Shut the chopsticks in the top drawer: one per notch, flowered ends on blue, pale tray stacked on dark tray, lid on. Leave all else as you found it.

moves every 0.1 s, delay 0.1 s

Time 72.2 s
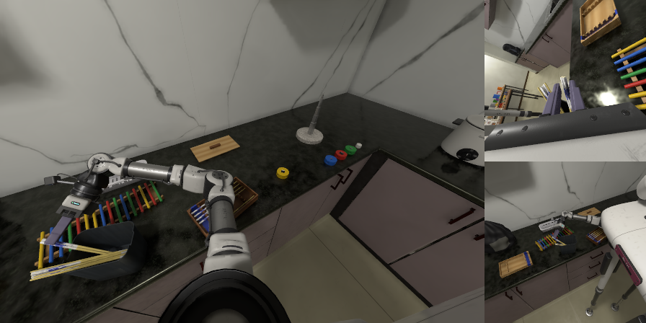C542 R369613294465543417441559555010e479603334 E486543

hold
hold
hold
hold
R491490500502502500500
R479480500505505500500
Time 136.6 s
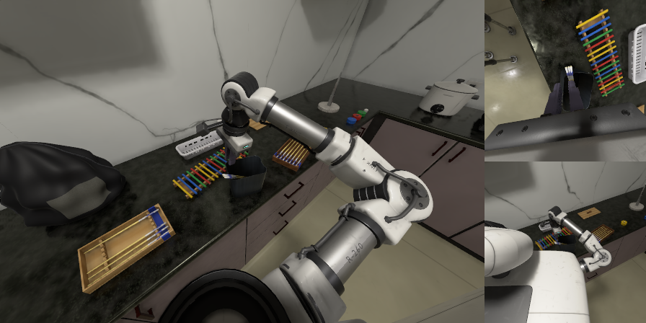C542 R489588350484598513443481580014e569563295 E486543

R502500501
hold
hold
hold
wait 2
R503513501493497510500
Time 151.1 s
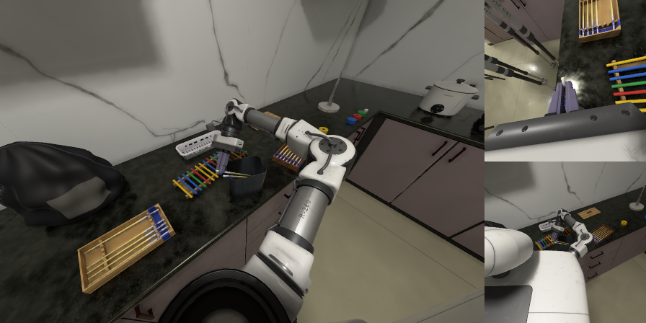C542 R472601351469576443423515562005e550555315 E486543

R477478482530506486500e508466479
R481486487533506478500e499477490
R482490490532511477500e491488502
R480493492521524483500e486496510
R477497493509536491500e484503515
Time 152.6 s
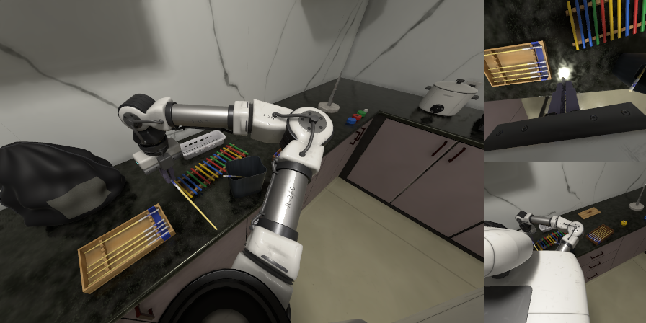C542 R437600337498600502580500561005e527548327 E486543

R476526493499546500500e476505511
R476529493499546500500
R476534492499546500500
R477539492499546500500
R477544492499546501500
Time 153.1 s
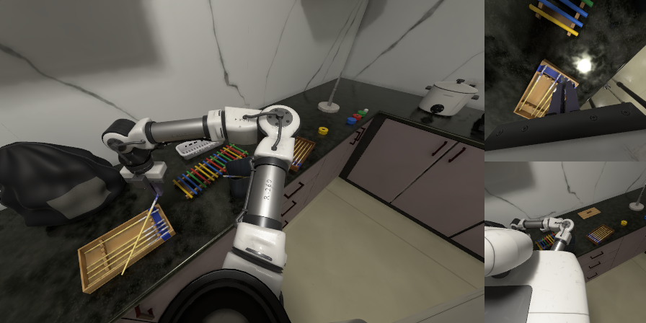C542 R423618333501600501597499474005e513549332 E486543

R477546493500544501500
R481540494500536501500
R487529495500526501500
R493516497500515501500
R496506499500507500500
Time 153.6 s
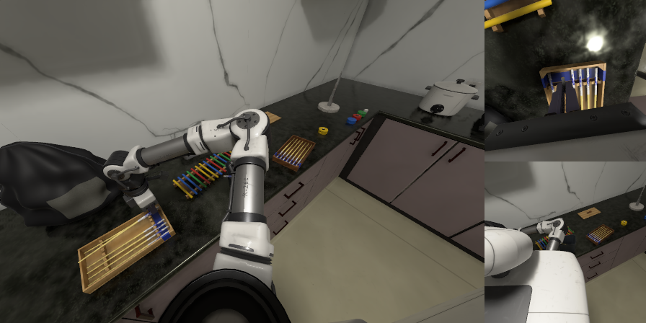C542 R414636330500600500567500426005e503553335 E486543

R499502500
hold
hold
R500499500
hold
hold
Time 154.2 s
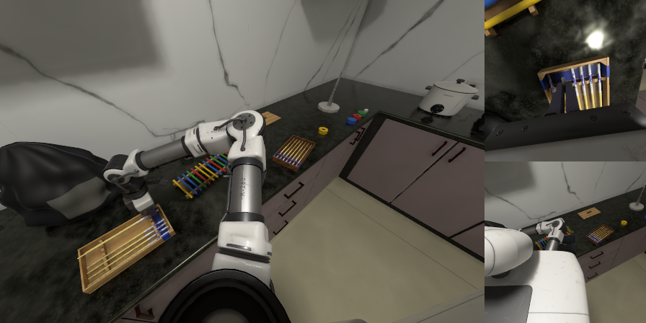C542 R414637330500600500566500425005e502554335 E486543

R500509500
R501517501
R500518501e500515504
R500514500e500512503
R500512499e500508502
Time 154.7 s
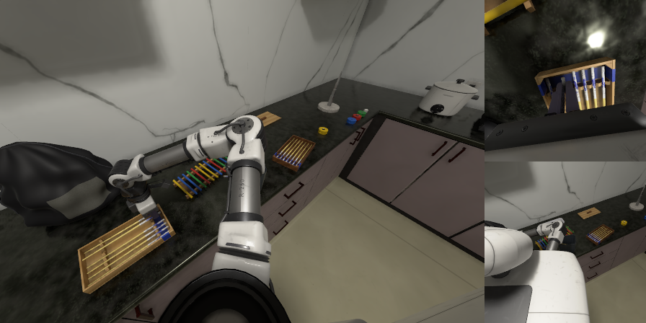C542 R414643330500600500566500425005e501558336 E486543

R500510500500500501510e500505501
R500506500500500500505e501503501
Re499500500
hold
R500500500
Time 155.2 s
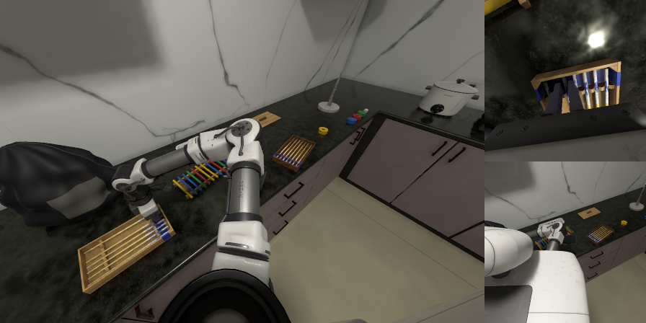C542 R414646330500600500566500425010e501559337 E486543

hold
hold
hold
R500487500
R501472501500498500504
R508458503500490500500
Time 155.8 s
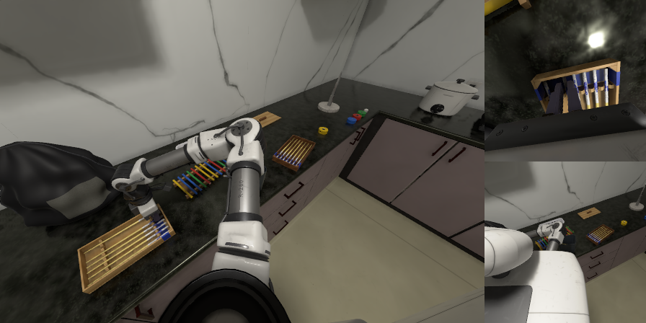C542 R414640330500600500567500426010e502556336 E486543

R516452506500479500500
R524449510500468500500
R530449513500460499500
R533451513500456499500
R533456513500456499500e535497489
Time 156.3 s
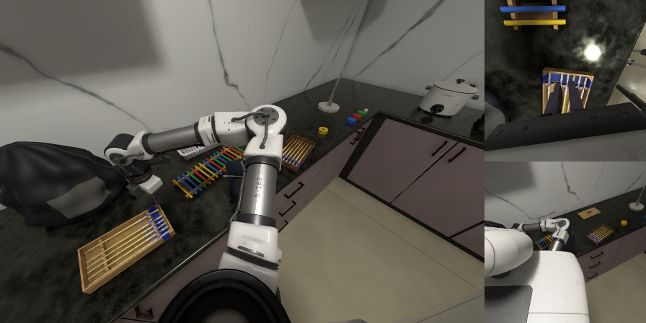C542 R425617334500600501594500467014e518547330 E486543

R533462513500456500500e533503490
R533466514500456500500e531506490
R533471514501455500500e528508490
R533475514501455499500e526510491
R532479513501456499500
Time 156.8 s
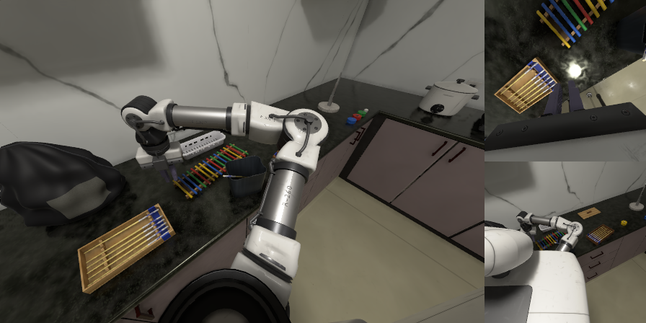C542 R443598341499600501589501545014e534550325 E486543

R532482513500456500500
R533485514500455500500e523503487
R533488514500455500500e522501486
R532490513500456500500e521496484
R532493513500456500500e520497484
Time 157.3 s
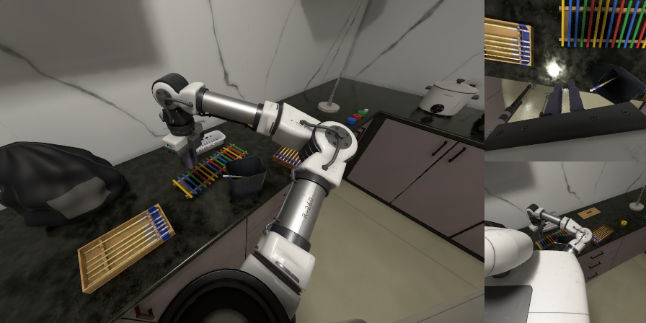C542 R460590349497600500529500596014e546553318 E486543

R533495513500455500500e520494482
R533497512500455500500e518501485
R533498513500456500500e516499485
R532499513500458500500e514496485
R526499510500465500500e510491486
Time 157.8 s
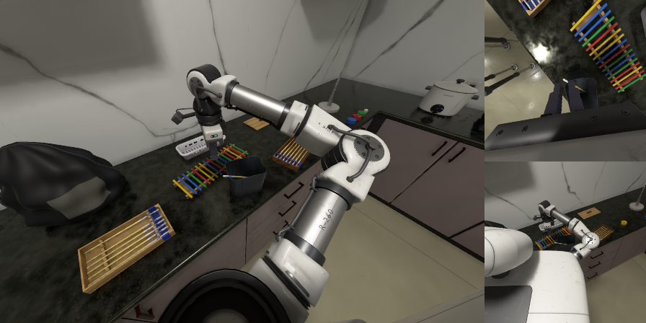C542 R479588356497600498446500584014e555551310 E486543

R518499506500475500500e506497492
R510499504500486500500
R504500502500493500500
R501500501
hold
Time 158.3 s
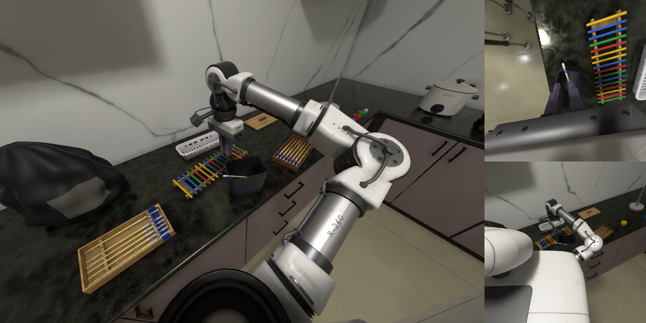C542 R484587358497600497426500568014e557551307 E486543

R500500500
hold
R500503500498500501500
R502513503491500508500e503509501
R504525507483500516500e506520502
R506534510477501522500e506539507
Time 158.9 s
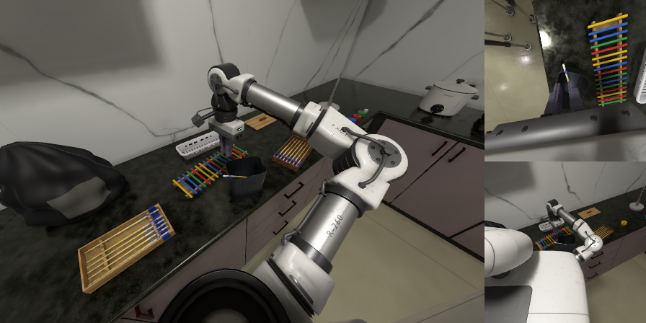C542 R485592359486598485426500568014e558555308 E486543

R506536510475501524500
R505531509478500521500
R504524507483500516500e496530508
R502514504489500509500e495510506
R501506502495500504500e497498503
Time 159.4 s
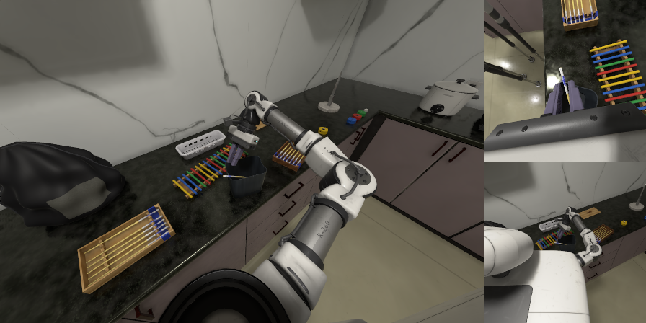C542 R487606363457577453427500568014e558574312 E486543

Re499496501
hold
hold
hold
R495506491
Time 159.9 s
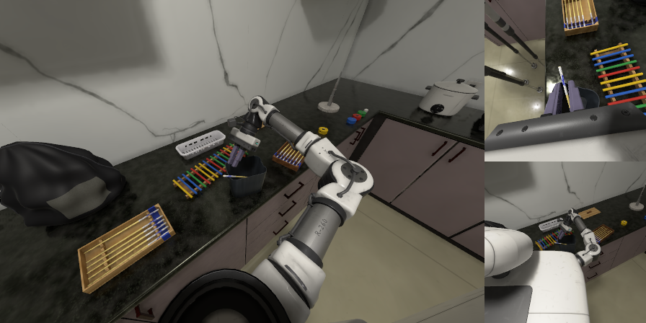C542 R487607364456576452427500568014e557573313 E486543

R491512482500501500500
R490515482
R492513488
R493511492
R495508494
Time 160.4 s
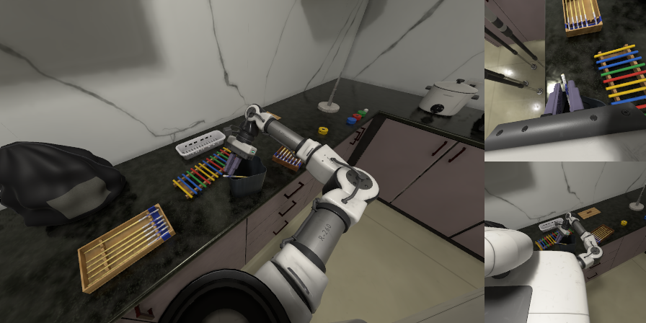C542 R483613357456577453427500569014e561577309 E486543

hold
hold
R500501500
R500501500500500500486
hold
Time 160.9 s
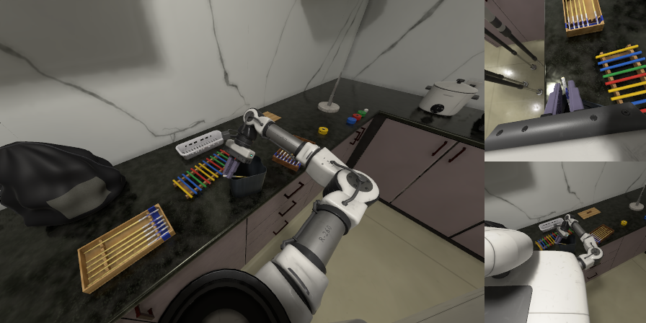C542 R482614356456576453427500569014e561577309 E486543

hold
hold
hold
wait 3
R494489494
R487477487
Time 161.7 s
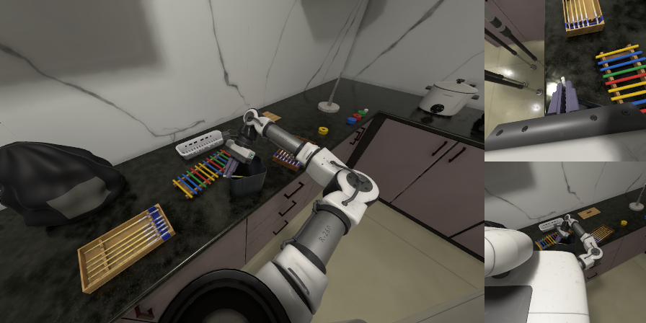C542 R481613355456576453427500569005e561577309 E486543

R479466478502500499500e502477496
R474461473504500497500
R475467474513500488500
R480477479523501478500
R483486484527504472500e483437496
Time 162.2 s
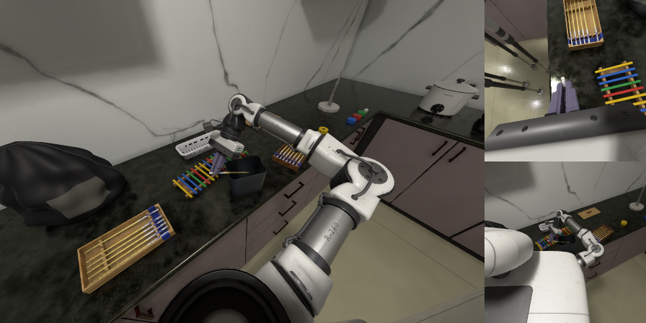C542 R470596343471590469428500569005e559557307 E486543

R483490488525510473500e477458506
R479494493516524481500e477479513
R475498496507537491500e479495517
R473501497501544497500e480505520
R472503497500545499500e480505519
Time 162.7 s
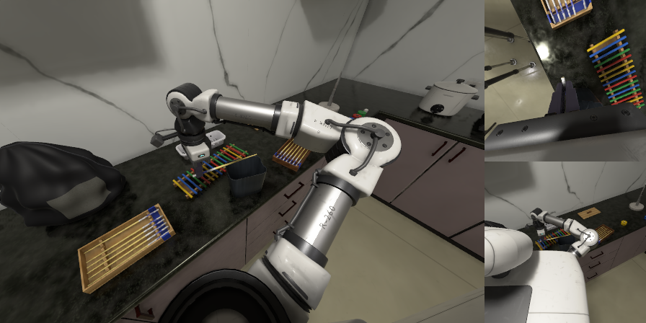C542 R460594339495600498460500592005e548546313 E486543

R472504498500546500500e479502517
R473505498501546500500e477498515
R473507497500546500500e476501516
R473509497500546499500e474499515
R473512497499546499500e473504517
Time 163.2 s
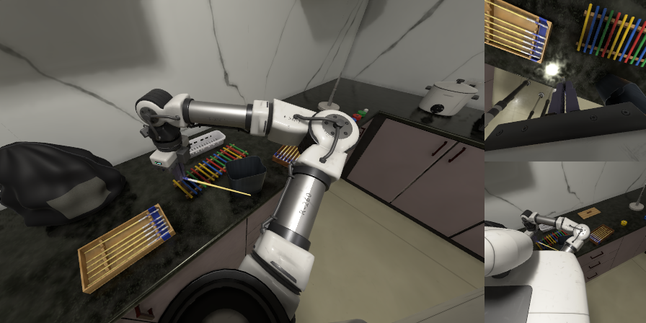C542 R444597337497600502548500588005e536546322 E486543

R473514497499546500500e473504515
R473518497499546500500e473509516
R473521496500546500500e472507514
R473525496499546500500
R473529497499546500500
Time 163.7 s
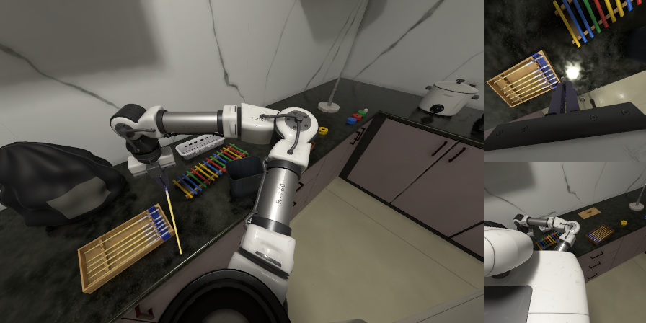C542 R431606336499600502595500532005e521549329 E486543

R473534497499546500500
R473538496500546500500
R473543496500546501500
R474544496499544501500
R479538498499536501500e476516508
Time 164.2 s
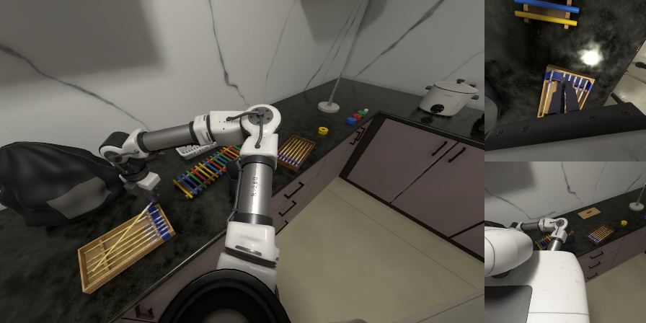C542 R415628334501600500583500445005e504551334 E486543

R485528498500526501500e483515506
R492516499500515501500e491508503
R496506499500507500500
R499501500500502500500
R500500500
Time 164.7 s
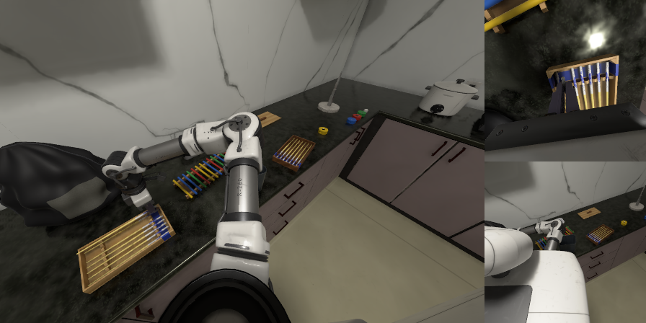C542 R411637333500600500566500425005e499555336 E486543

hold
hold
R500509500
R501517500
R501518500
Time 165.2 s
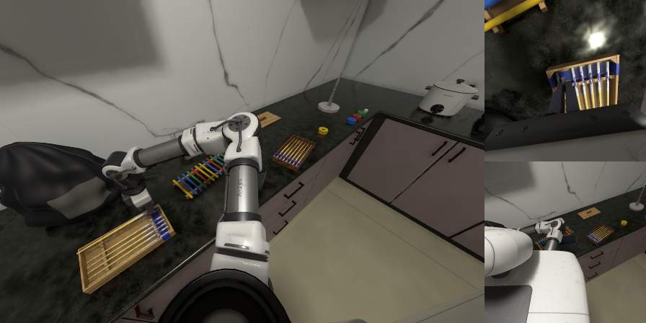C542 R411639333500600500566500425005e499557336 E486543

R500514500
R500512499
R500511499500500500510
R500507500500500500505
hold
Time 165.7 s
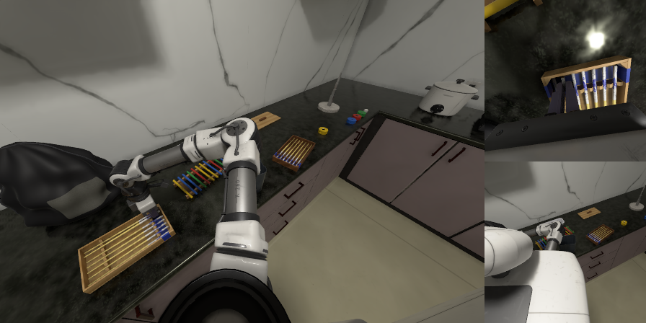C542 R411646333500600500566500425005e498560337 E486543

hold
hold
hold
hold
hold
R500486500
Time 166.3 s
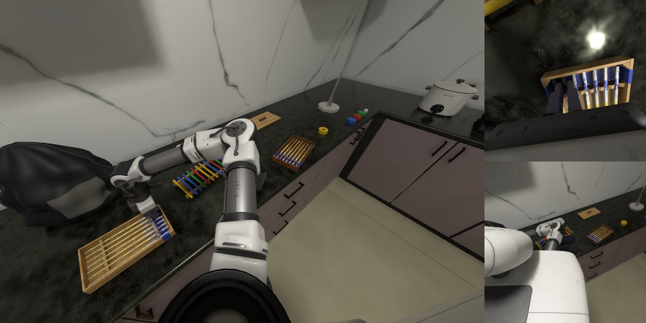C542 R411646333500600500566500425010e498560337 E486543

R501471501500500500504
R506457503
R513451506
R523447511e529477489
R532449515e539492491
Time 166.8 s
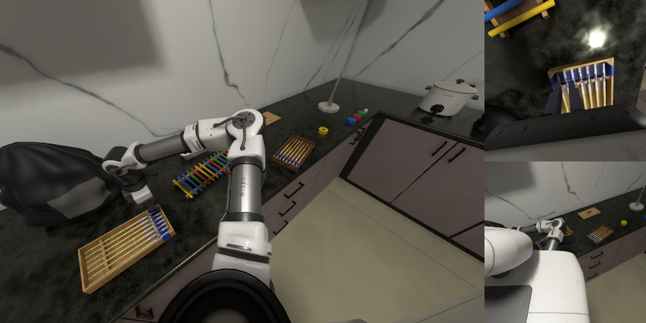C542 R416624336500600500566500425014e506549333 E486543

R541459519e544500491
R545471522e544499488
R541484520e536498488
R531493515
R517499508
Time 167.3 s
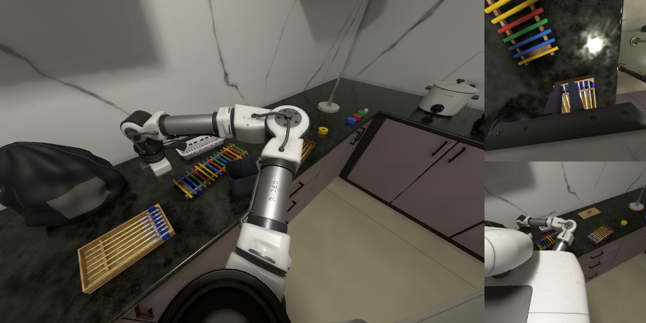C542 R436611345500600500566500425014e526548328 E486543

hold
hold
hold
B500500499
B501500493
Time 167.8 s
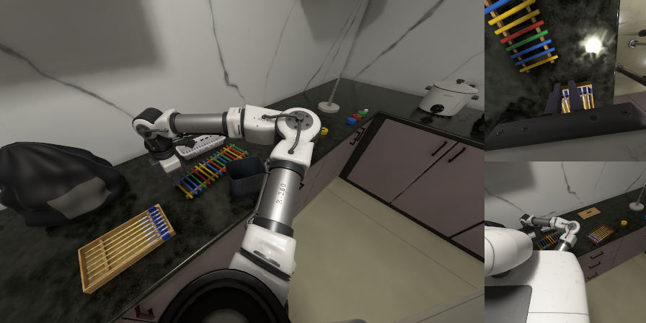C542 R438611346500600500566500425014e527548327 E486543

B504500482
B508501469
B511501456
B514500445
B515500436
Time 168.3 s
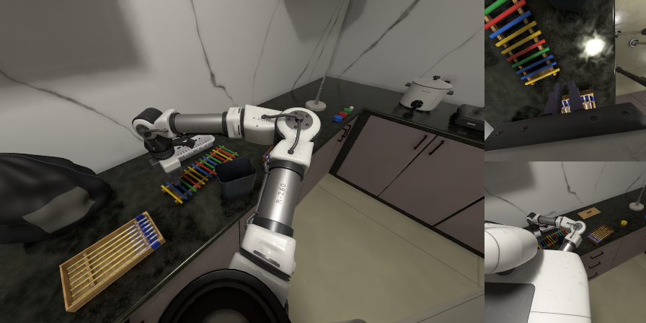C542 R438611346500600500566500425014e530548327 E486543

B517500430
B518500426
B518499424
B518499425
B517500429
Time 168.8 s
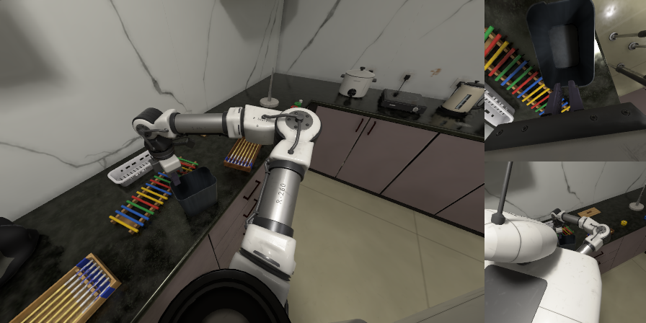C542 R438611346500600500566500425014e527548327 E486543

B515500436
B513500444
B511500454
B508500465
B505500479
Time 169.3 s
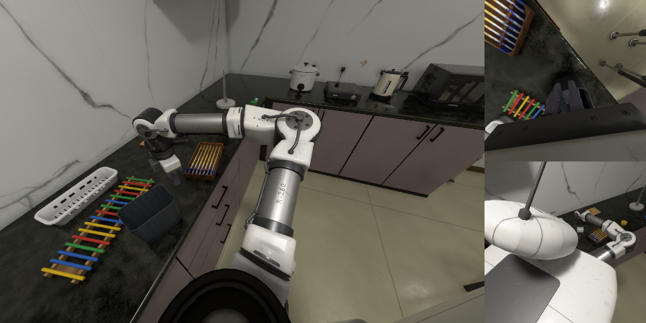C542 R438611346500600500566500425014e528548327 E486543

B502500492
hold
hold
hold
hold
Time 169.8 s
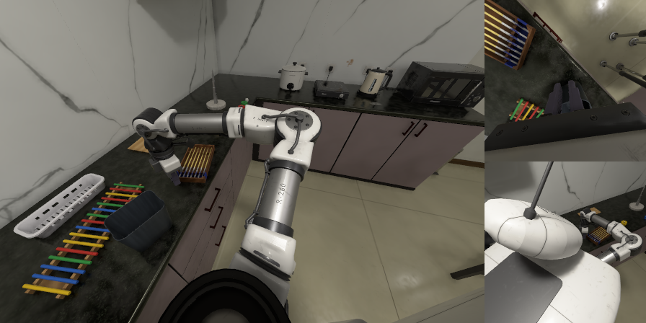C542 R438611346500600500566500425014e527548327 E486543

R513500509505495505500
R528501518511490511500
R543504527516486518500
R550508531518483522500
R551515532518482524500
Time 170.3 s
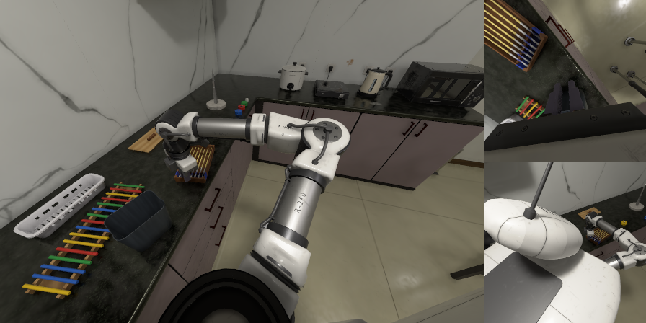C542 R451612354480597515575525438014e553559314 E486543

R549523530516482524500
R546532527514483523500
R542540525512485522500
R536547521509487519500e507582458
R530552518507489516522
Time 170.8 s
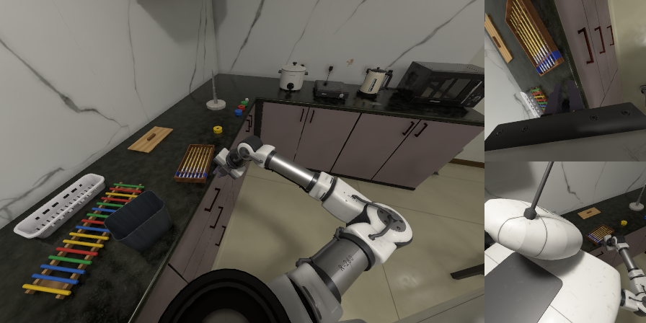C542 R475628369437574525568568472014e573600286 E486543

R517556514505492512500
R504558511504495508500
R492558508502497503500
R485557506
R483556505
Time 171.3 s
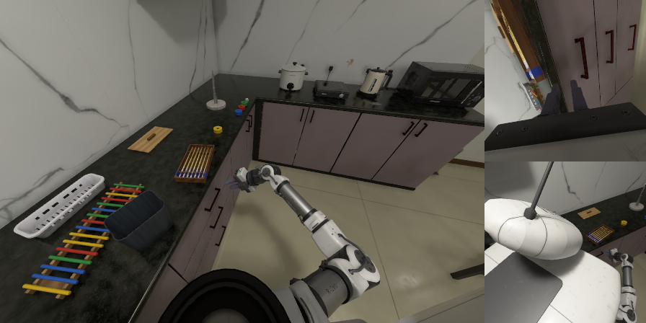C542 R478660376423560521558580484036e565623282 E486543

R483554504500500500500
R486545504
R489533503e486516502
R495518502e491510500
R498508501
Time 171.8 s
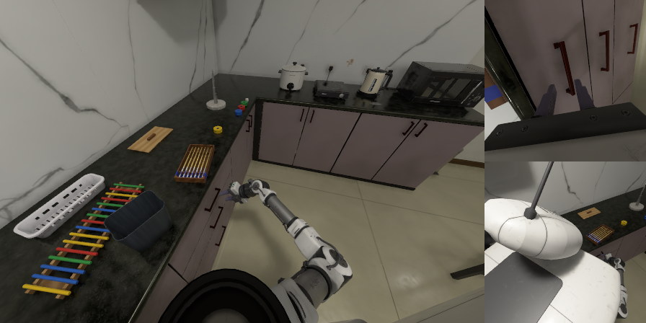C542 R471681377423560521558580484036e557633284 E486543

hold
hold
hold
R492506503500500500495
R482513506
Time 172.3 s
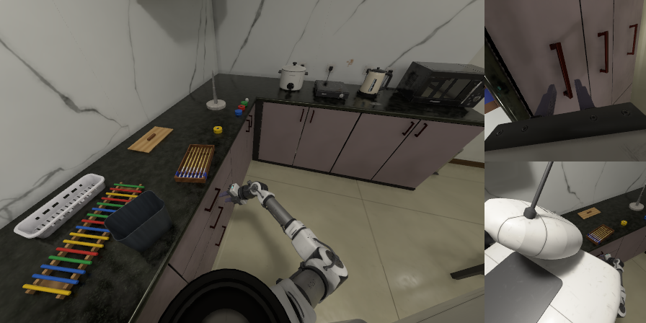C542 R469683378423560521558580484036e556633285 E486543

R477518507
R477517508
R481514507
R485512505
R487510504
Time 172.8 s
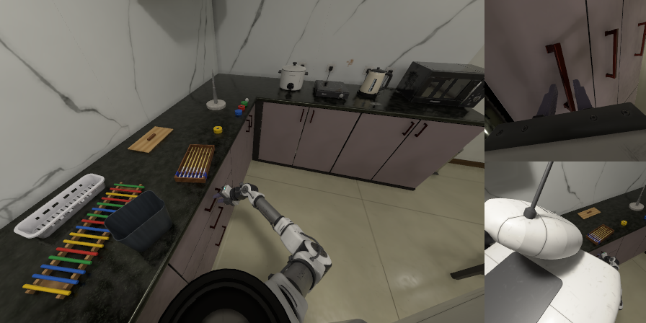C542 R460691381423560521558580483031e548636291 E486543

R488509503
R493506502
R498502501
hold
R500500500500500499469
R500500500
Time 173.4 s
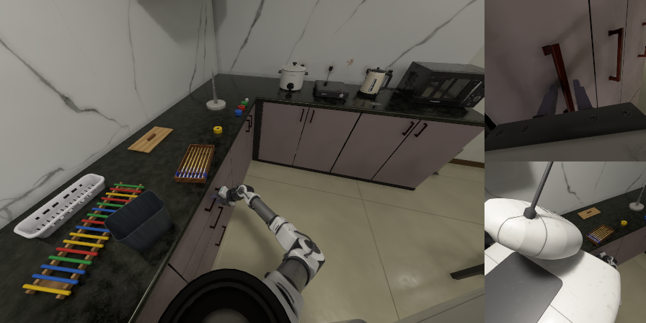C542 R456693382423561521558580483031e546637293 E486543

hold
hold
hold
R499498500501500501500
hold
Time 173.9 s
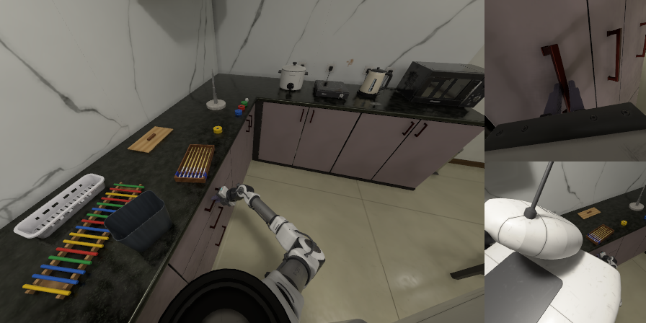C542 R457693382424561521559579483015e546637293 E486543

hold
R506498498
R514498496
R524499492
R534499489
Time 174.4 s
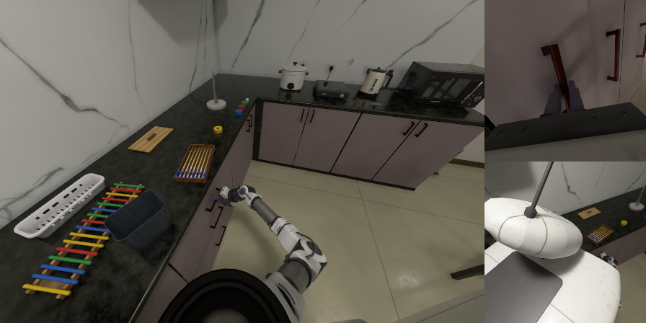C542 R462693381423560522558580483015e548637290 E486543

R547499486
R554499484
R557499483
R556499483e517497472
R555499484e514497474
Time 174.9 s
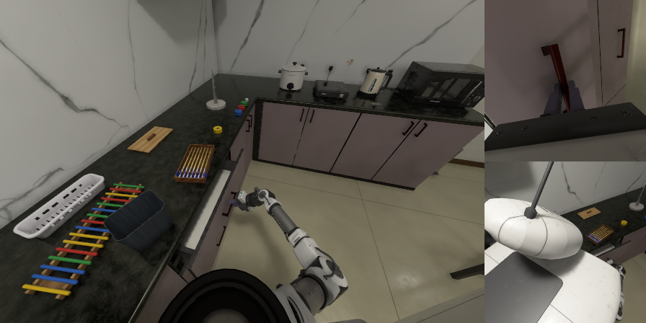C542 R489693373423560522558580483015e557636276 E486543

R554499484e513496476
R555499484500500499500e513494478
R555499483e512493480
R556499483e511492483
R553500484e510492486
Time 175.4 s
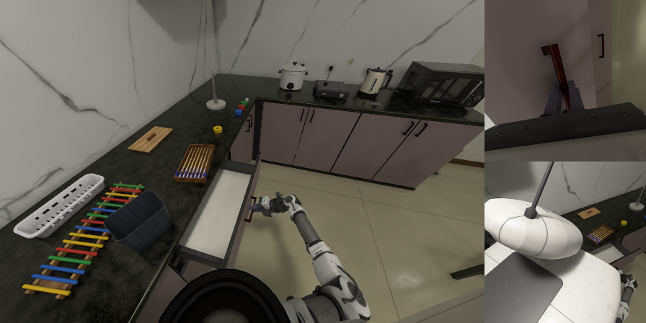C542 R514693366423560522558580484015e563634265 E486543

R545500486e508493490
R535500489e506495493
R519500494e503497496
R506500497e501499499
Re501499500
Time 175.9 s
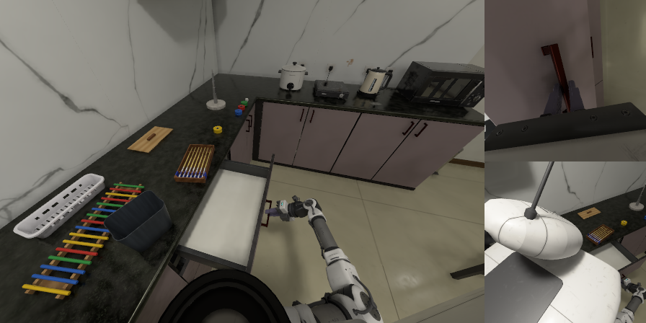C542 R530693362423560522558580484015e565632262 E486543

hold
hold
R498500499500499499515
hold
hold
hold
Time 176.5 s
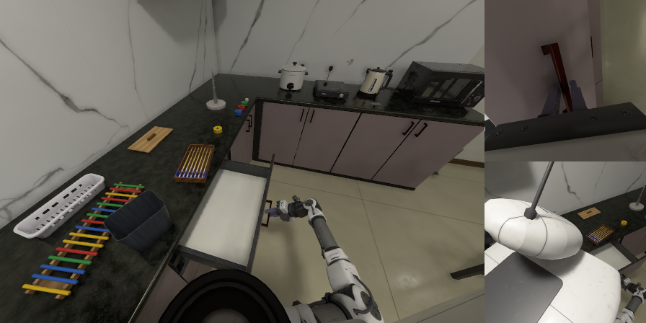C542 R529693362423560522558580484030e566632262 E486543

R501499500
R510491498
R520480495499500498490
R520466495498501493500
R513455496496500488500
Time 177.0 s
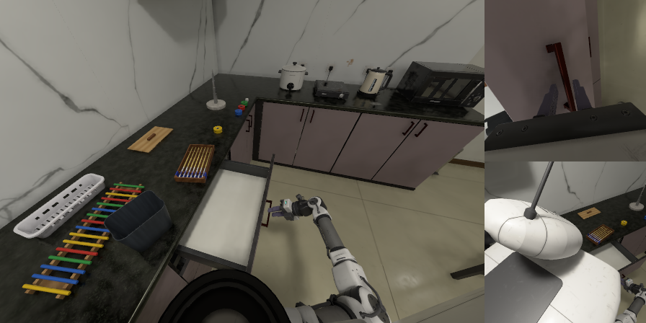C542 R535685360426564521562577483030e570626259 E486543

R506446498495500483500e524456497
R501441500494500480500e523448504
R499439500494500479500
R497439502494499479500
R489442508494499481500
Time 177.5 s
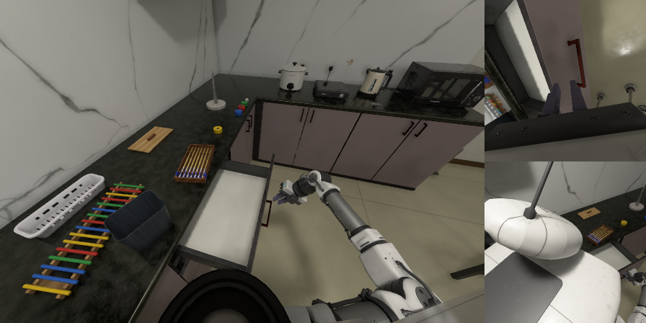C542 R536652360457589512586545476020e581598262 E486543

R478447515495498484500
R468456522497497488500
R460463528498497492500
R455470532498497494500
R453474534498496495500
